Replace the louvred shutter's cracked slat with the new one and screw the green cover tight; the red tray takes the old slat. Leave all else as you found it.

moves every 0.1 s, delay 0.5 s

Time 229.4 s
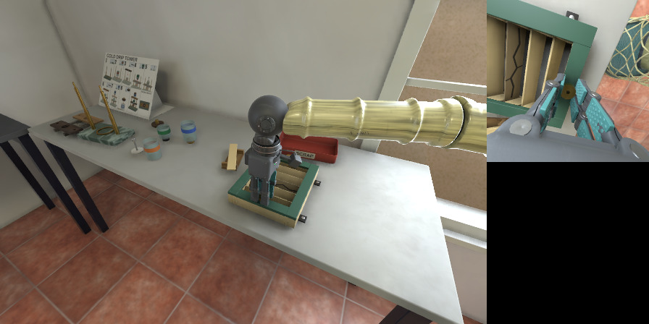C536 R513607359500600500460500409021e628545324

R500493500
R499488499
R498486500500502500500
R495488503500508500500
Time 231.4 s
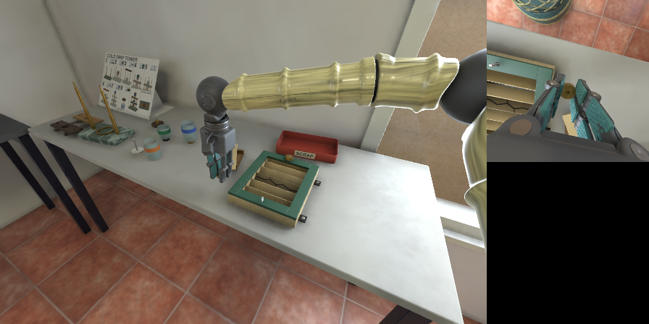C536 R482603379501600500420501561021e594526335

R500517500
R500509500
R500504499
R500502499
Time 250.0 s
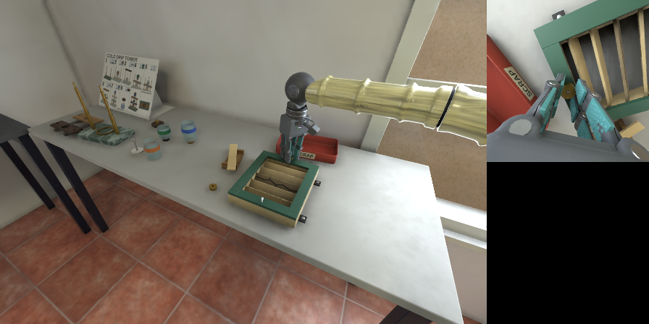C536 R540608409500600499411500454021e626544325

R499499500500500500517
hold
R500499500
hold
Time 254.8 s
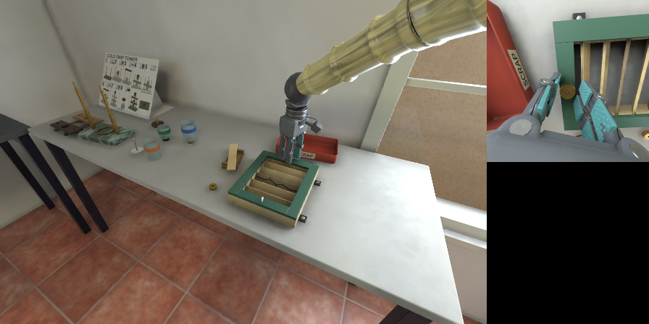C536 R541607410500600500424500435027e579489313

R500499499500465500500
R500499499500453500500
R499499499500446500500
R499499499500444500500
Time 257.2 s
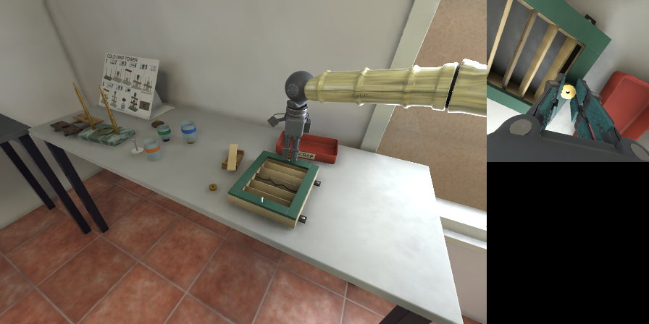C536 R540607410500600500513500599021e621528322

R500500500500447500500
R500500500500447500500
R500500500500447500500
R499499500500448499500
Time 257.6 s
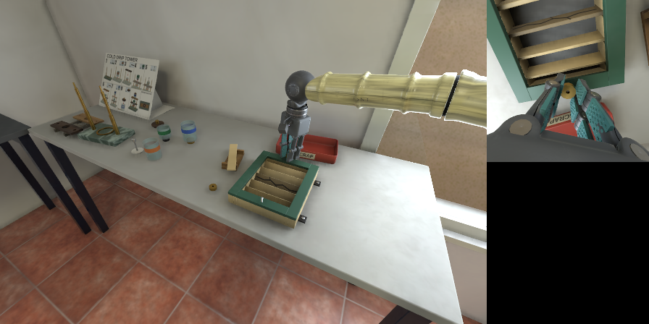C536 R540607409500600500438500579021e624534324

R499499500500449499500
R499499500500456500500
R500500500500466500500
R500500500501481500500
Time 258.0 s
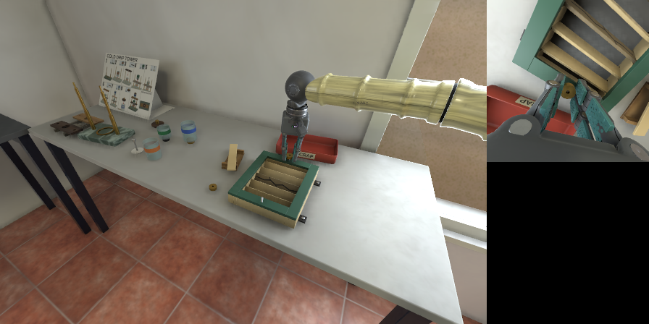C536 R540607409500600500401500511021e625540325

hold
R500499500500499500500
R500500500
hold
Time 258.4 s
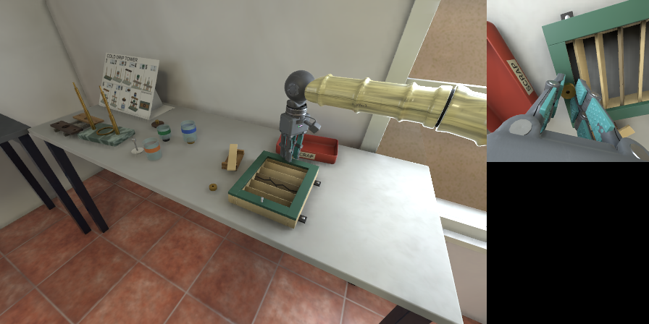C536 R540607409500600499417500444021e626544325

hold
R499496499
R499493499
R500488500
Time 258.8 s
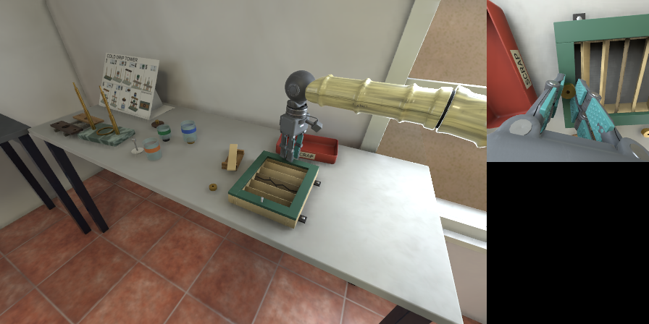C536 R540607409500600500424500435021e627545325

R499486500500501500500
R492488499500507500500
R482492497500514500500
R468494495500524500500
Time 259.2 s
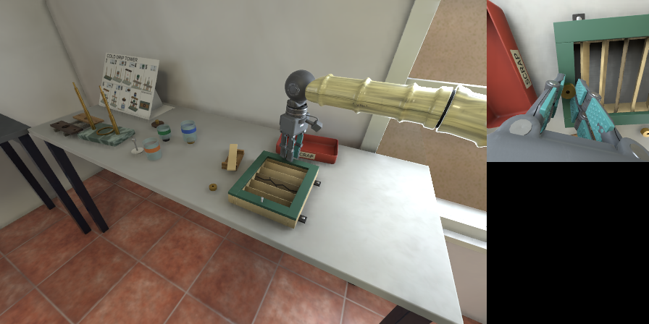C536 R540606409500600500424500435021e627545325

R457496493500534500500
R450497491500540500500
R448499491500541501500
R448499491500542501500
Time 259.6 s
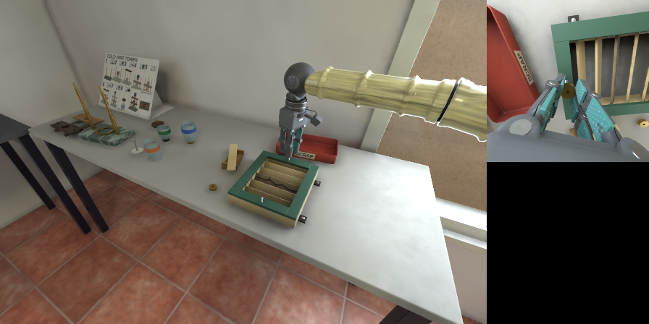C536 R538601409500600500419500441021e625542325

R448500491500542501500
R448502491500542501500
R448502491500542501500
R449504491500542501500
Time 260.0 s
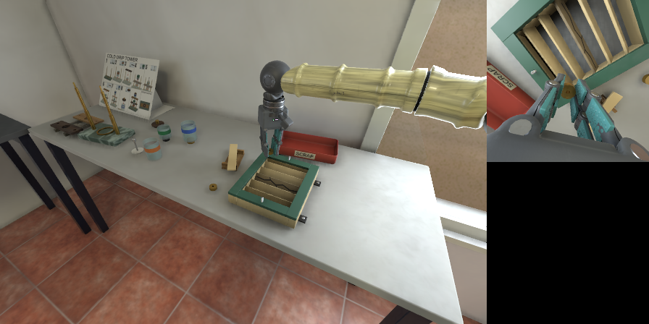C536 R519600406501600500401501489021e615536330

R449505491500542501500
R448506491500542501500
R450508491500541500500
R458512492500535500500
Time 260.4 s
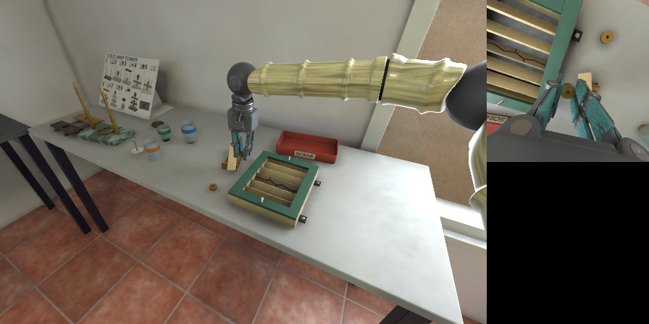C536 R497600402500600500413500550021e598529335

R468518494500527501500
R482525497500516501500
R493530499500507501500
R498526500
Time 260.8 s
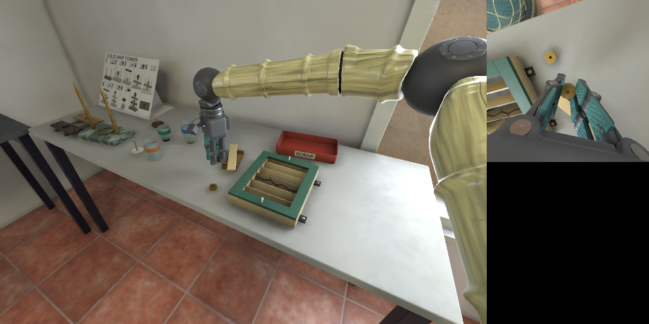C536 R474603398500600500459500591021e579524338

R500517500
R500510499
R500505499
R501502500
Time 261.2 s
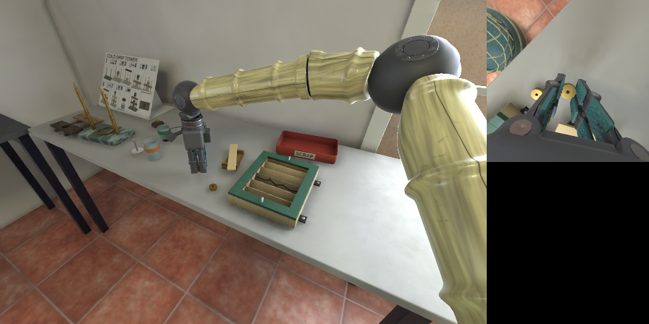C536 R462614396500600499493501600021e565525341

hold
R500500500
hold
R500500500500500500521
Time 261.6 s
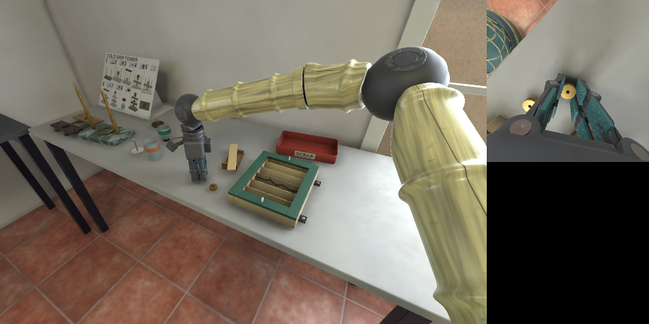C536 R462619396500600500493500600021e565528342

hold
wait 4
R500499500
R500494500
R500486500
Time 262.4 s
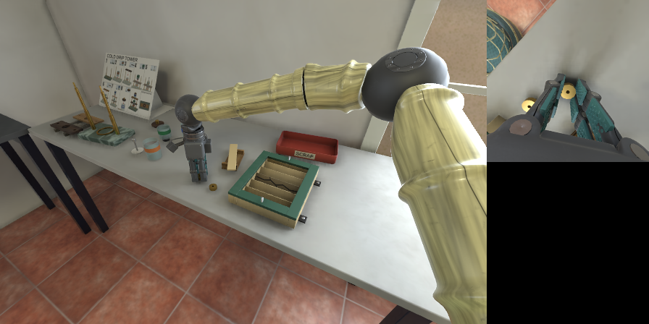C536 R463620396500600500493500600021e565528342

R501475500500501500500
R502467499500504500504e501480490
R509469499500513500500e504477488
R517476499500524499500
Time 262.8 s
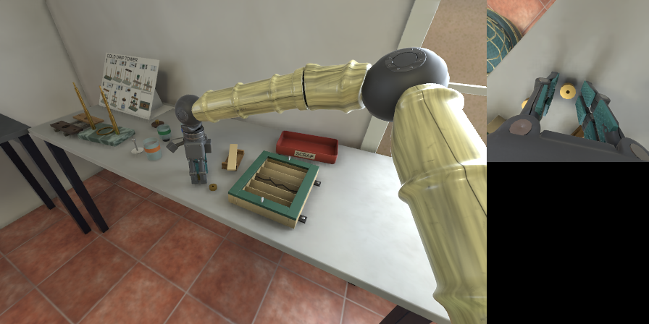C536 R463620396500600500493500600043e565528342

R526486500500536500500
R532493500500544500500
R535496499499547500500
R535496499499548500500e514474481
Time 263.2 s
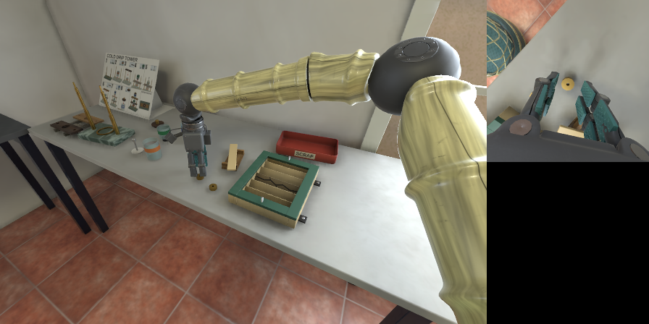C536 R463608396499600500498500600047e566520338

R535497499500549500500
R535496498500549500500
R535496499500548500500
R534496499499548500500
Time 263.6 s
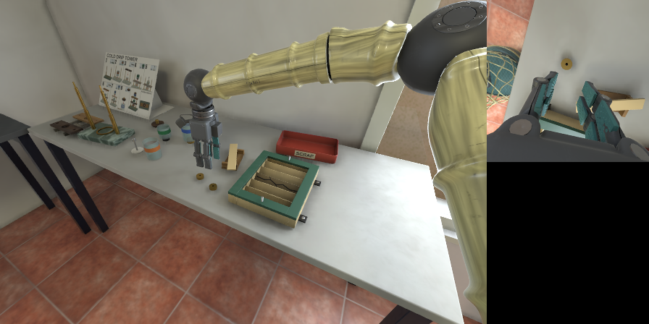C536 R475602396500600500552500586047e573510331

R532496499499546500500e501476480
R530496499500543499500
R523497500500532499500
R514498500500520500500
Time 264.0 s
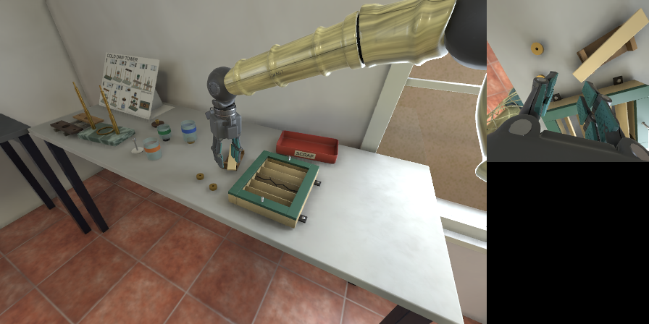C536 R489601396500600500593500537047e577502325

R507500500500510500500
hold
hold
hold
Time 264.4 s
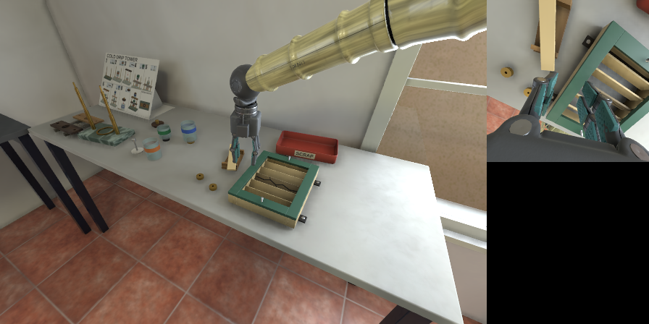C536 R505599395500600500593500463047e579490315

R500504500
R500509500
R500517501499500499500
R500521502
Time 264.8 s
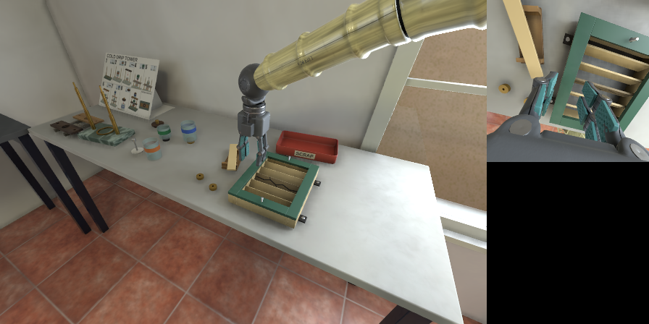C536 R507599395500600500587500451047e579489314

R500520501
R500516500
R500510500
R500506500
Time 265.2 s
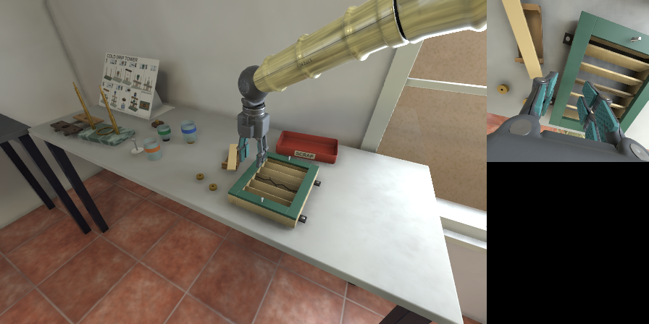C536 R507601395500600500588500452047e579490314

R500503499
hold
hold
hold
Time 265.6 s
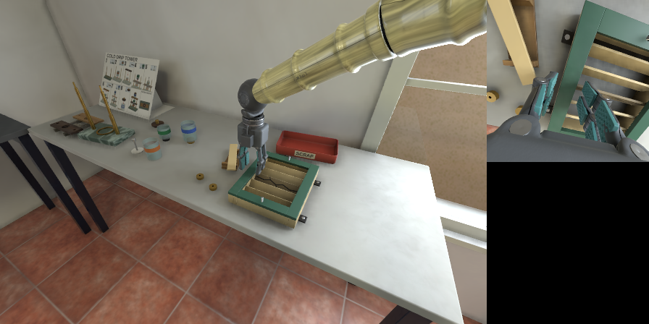C536 R507610396501600499587499452047e577494318

R500500500500500500470
hold
hold
hold
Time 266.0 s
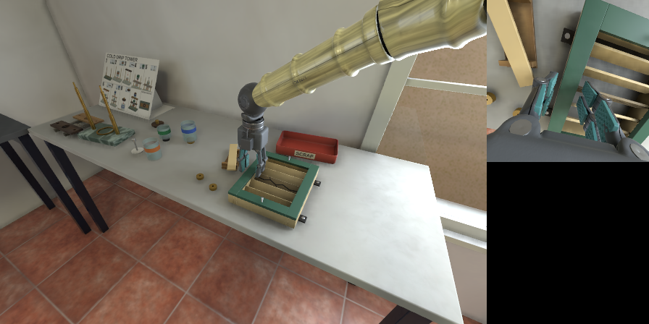C536 R507611396501600499588499452047e577494318

R500498500
R500495500
R499490500
R499484500
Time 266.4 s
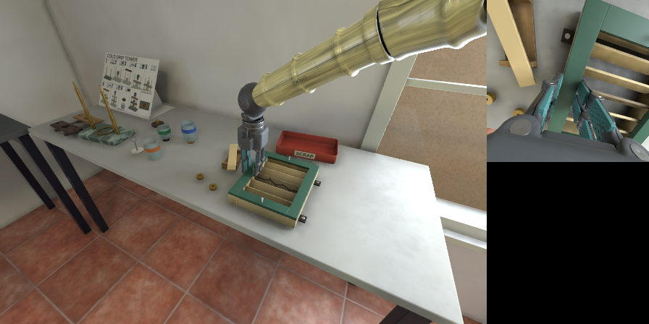C536 R508611396501600500588499452028e577494318

R500481500
R500480500
R505484497e503492491
R512491493e508491489
